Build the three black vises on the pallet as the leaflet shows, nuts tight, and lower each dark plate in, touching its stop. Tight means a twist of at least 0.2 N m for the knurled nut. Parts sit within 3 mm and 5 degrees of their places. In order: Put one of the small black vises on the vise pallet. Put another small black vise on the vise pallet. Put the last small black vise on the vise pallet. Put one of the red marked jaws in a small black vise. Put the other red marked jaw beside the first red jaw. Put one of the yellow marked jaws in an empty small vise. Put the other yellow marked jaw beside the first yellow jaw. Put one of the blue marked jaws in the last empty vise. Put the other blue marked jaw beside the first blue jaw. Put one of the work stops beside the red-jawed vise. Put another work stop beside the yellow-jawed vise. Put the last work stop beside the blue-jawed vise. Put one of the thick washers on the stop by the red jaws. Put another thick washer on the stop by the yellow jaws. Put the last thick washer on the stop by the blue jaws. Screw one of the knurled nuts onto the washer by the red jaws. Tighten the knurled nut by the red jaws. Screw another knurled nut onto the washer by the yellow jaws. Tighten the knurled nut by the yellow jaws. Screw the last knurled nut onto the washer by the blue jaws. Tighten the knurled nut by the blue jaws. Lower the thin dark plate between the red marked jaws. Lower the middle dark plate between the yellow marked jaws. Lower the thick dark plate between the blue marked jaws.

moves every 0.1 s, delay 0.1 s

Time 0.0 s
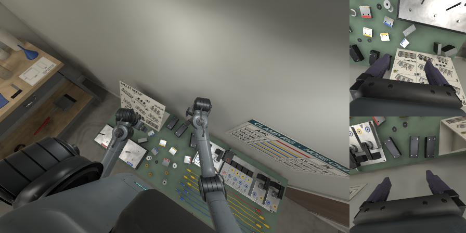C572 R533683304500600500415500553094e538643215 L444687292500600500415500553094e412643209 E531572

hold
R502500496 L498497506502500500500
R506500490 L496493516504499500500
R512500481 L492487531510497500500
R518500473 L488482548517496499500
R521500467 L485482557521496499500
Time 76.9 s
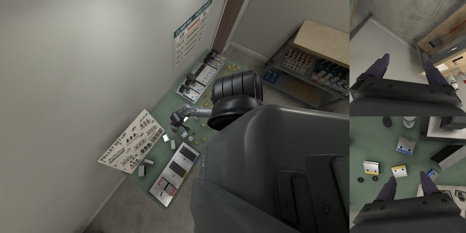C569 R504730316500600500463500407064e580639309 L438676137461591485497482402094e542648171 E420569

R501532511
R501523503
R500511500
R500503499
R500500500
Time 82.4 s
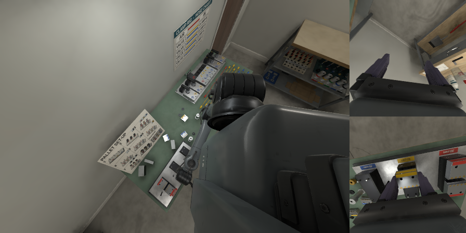C569 R513726231500600500442500419052e550648310 L438676137461591484497482402094e542648171 E420569

R500503500
R500503500
R500504500e496500501
R500504500
R500504500
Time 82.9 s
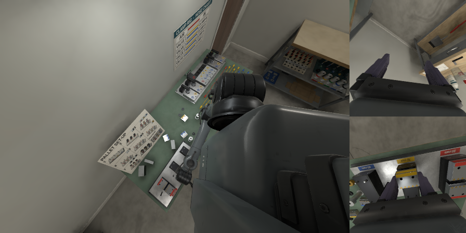C569 R512728231500600500442500419052e549649310 L438676137461591484497482402094e542648171 E420569

R501503500
R500503500
hold
hold
R500501500500500500515
R500501500500500500508
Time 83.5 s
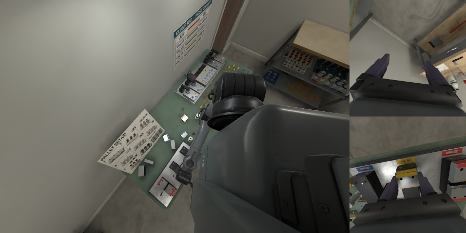C569 R512729231500600500442500419052e549649309 L438676137461591484497482402094e542648171 E420569

hold
hold
hold
hold
R500498500
R500490501
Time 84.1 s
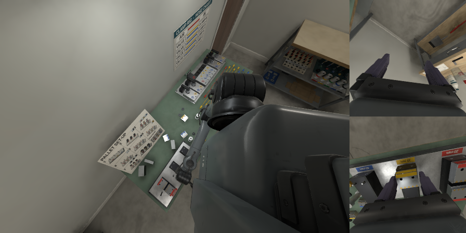C569 R512730231500600500442500419060e549649309 L438676137461591484497482402094e542648171 E420569

R500480502
R501466508
R502460518
R503470536500501500500
R505484551500501500504
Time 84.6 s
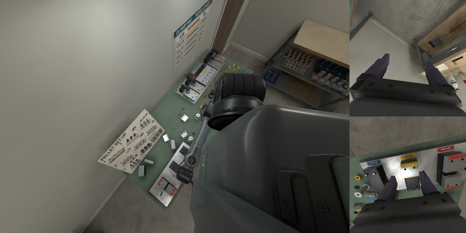C569 R513714237500600500442500419060e555645319 L438676137461591485497482402094e542648172 E420569

R506497558500502500500
R505505559
R505508558501501500500
R504509558501502500500
R503509559e549479478
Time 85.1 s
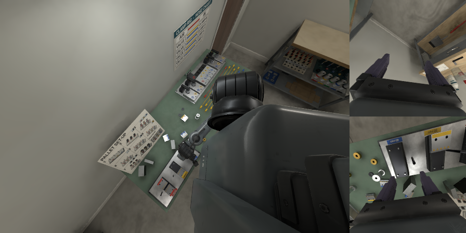C569 R516714268500600500439500420064e583631324 L438676137461591485497482402094e542648172 E420569

R505509560500502500500e540484470
R505508561e528491466
R506508560501502500500e516497469
R506509560501502500500e504503479
R506509560501502500500e496506493
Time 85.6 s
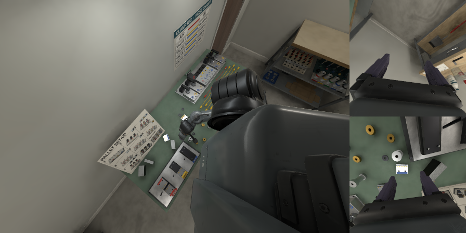C569 R518719301500600500437500423064e597627307 L438676137461591485497482402094e542648172 E420569

R505509559e491506507
R505511557500502500500e489505516
R504517552
R504524544
R503533531
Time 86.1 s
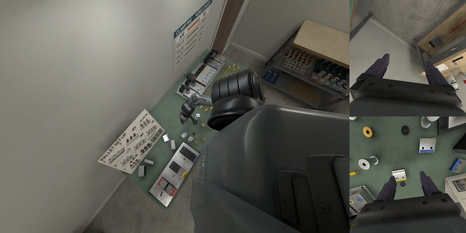C569 R521727332500600499435500424064e591630315 L438676137461591485497482402094e542648171 E420569

R501537519
R500531509
R500521503
R501511500
hold
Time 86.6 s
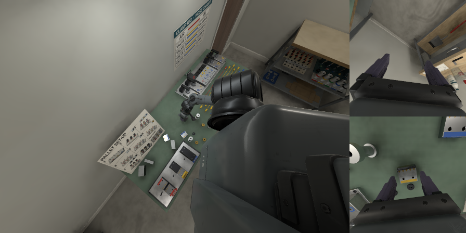C569 R522742340500600500435500424064e585633318 L438676137461591484497482402094e542648171 E420569

hold
hold
R500500499
hold
R500500499
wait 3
R499501500
R500503500500501500500
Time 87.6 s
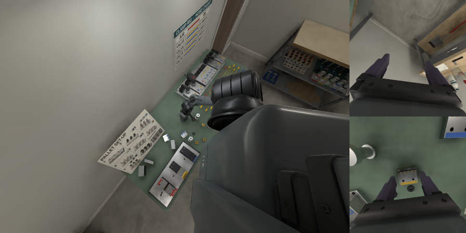C569 R522743339500600500435500424064e585633318 L438676137461591484497482402094e542648171 E420569

R500505500
R500505500
R500505500
R500505500
R501505500
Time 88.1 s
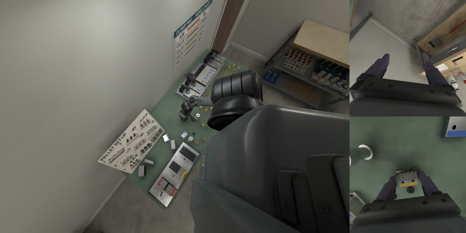C569 R521745339500600500434500425064e584634318 L438676137461591484497482402094e542648171 E420569

R500504500
R500504500
R500505500
R500504500
hold
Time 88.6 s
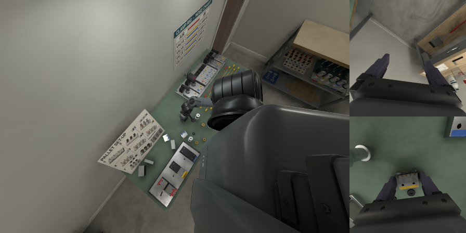C569 R522748339500600500434500425064e583634318 L438676137461591484497482402094e542648171 E420569

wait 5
R500500501
hold
hold
hold
R500500500500500500460
R500500500500500500460
R500500500500500500460
hold
hold
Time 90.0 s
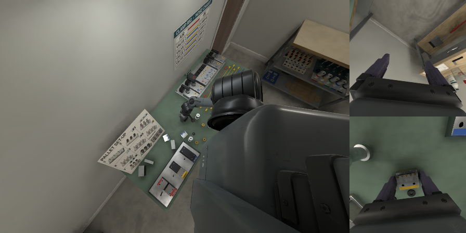C569 R521748340500600500434500425064e583634318 L438676137461591484497482402094e542648171 E420569

hold
R500500500500500500460
R500500500500500500490
R500498499500500500490
R500489499500500500490
R499477497
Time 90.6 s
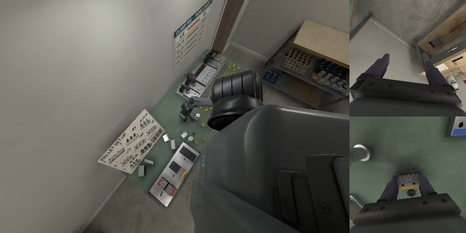C569 R522747339500600500434500425052e584634318 L438676137461591484497482402094e542648171 E420569

R497463488
R494455475500499500500
R490463460
R487475448500499499500e508500482
R485484441500498500500
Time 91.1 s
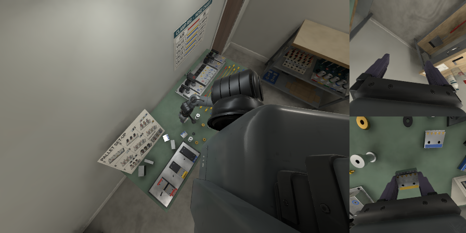C569 R518728325500600500435500424052e591631310 L438676137461591485497482402094e542648171 E420569

R485489440500498500500
R485491439499498500500
R484491439499497501500
R484491440
R485491440500498500500
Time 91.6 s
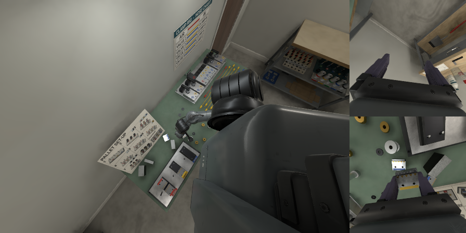C569 R510723292500600500438500422052e589633311 L438676137461591484497482402094e542648171 E420569

R485490438500498500500
R486491439499498500500
R487492439499498500500
R486494439499498500500
R487501444
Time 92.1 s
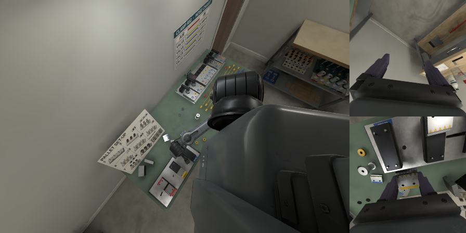C569 R502718258500600501441500420052e566643315 L438676137461591484497482402094e542648171 E420569

R489509453499499500500
R494516471
R497517487
R500510497
hold
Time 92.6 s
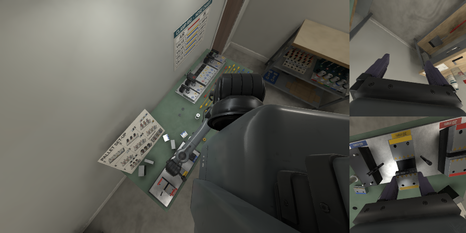C569 R498725241500600500441500419052e555648308 L438676137461591484497482402094e542648171 E420569

hold
R500499500
R500500500
hold
R500502500
R500503500
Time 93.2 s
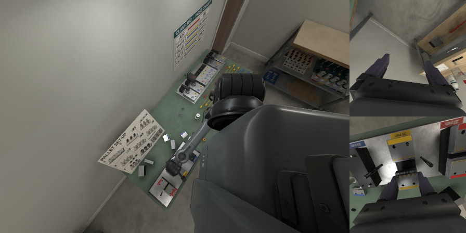C569 R498726241500600500442500419052e555648308 L438676137461591484497482402094e542648171 E420569

R500503500
R499503500
R499504500e494501501
R500504500e494501501
R500504500e498500499
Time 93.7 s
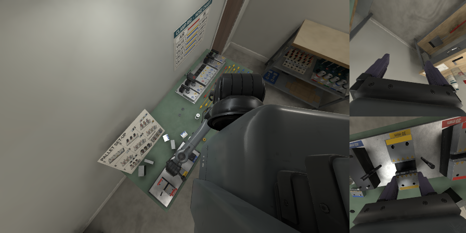C569 R498729241500600500442500419052e553648308 L438676137461591484497482402094e542648171 E420569

R500503500e499500498
Re499500499
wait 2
R500501500500500500514
R500501500500500500507
hold
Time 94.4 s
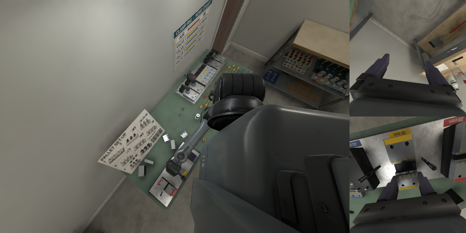C569 R498730241500600500441500419052e553648308 L438676137461591484497482402094e542648172 E420569

hold
hold
hold
R500498500
R500491500
R500481502500499500500
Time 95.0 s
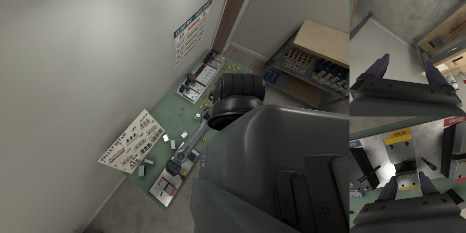C569 R498729241500600500441500419059e553648308 L438676137461591484497482402094e542648172 E420569

R497470510500496500500
R494467521501491500500
R489481538501483500500
R484497551500474500505
R484507556500467499500
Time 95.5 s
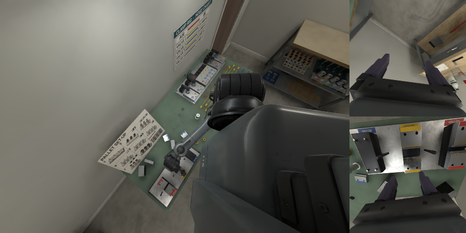C569 R495717250500600500454500411059e561646310 L438676137461591485497482402094e542648172 E420569

R484511555501465500500
R483513554500465500500
R483515554500466500500
R486520548501471500500
R488526542501477500500
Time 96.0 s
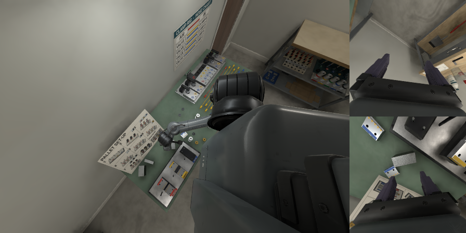C569 R485724283500600499523499403064e564646307 L438676137461591484497482402094e542648172 E420569

R491534530500487500500
R494537518500495500500
R498530509
R500521503
R500511500
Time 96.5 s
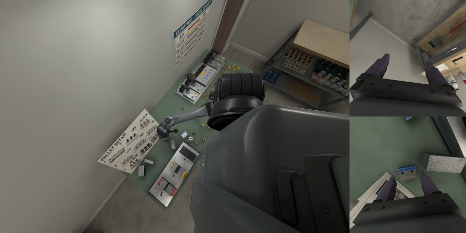C569 R481741295501600500540500408064e555645318 L438676137461591484497482402094e542648171 E420569

hold
hold
hold
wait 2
R501501500
R501503500
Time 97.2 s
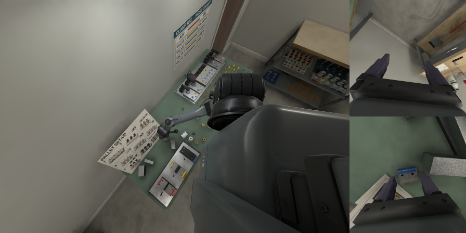C569 R482743295500600500540500408064e554645318 L438676137461591484497482402094e542648172 E420569

R500504499
R499504499
R500505500
R500505500
R500505500
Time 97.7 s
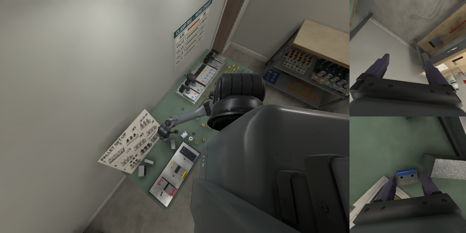C569 R482746295500600500540500408064e553645318 L438676137461591484497482402094e542648171 E420569

R499505500
R500505500
R500504500
R500503500
hold
